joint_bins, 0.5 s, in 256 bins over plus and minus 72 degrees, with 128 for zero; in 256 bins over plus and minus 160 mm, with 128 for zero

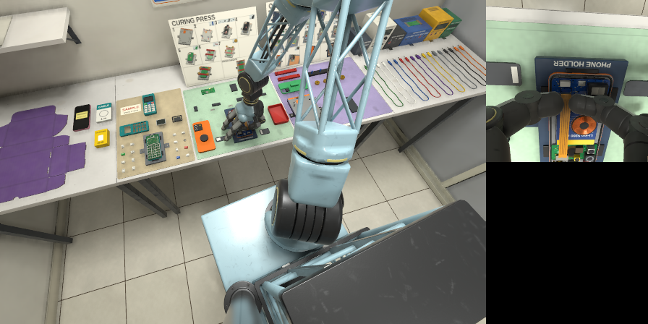R joints 32 35 25 131 -34 20 -62, 528 -70 33, 0 6 -100, 13 99 6, 4, tips 0 -16 158, 30 105 171, 0 12 160, -30 103 172. Torso joints 501. Base. Camera -1 178 831, 42 -18 -89, -39 -92 0

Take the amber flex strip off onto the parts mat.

131 129 128 120 138 133 136 0 128 128 128 128 130 127 128 129 129 128 131 127 128 128 128 128
